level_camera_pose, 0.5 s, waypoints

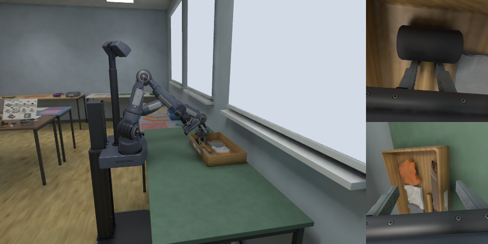R 107 474 1451, 57 81 11, -80 58 -16, 100. L 165 660 1834, 0 100 0, 97 0 24, 32. Base. Camera 688, 0 25 97, 100 0 0
R527618613557581511420558484100 L541665708500600500597500524032 B500500500

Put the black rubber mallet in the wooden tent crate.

L541665709500600500597500524042
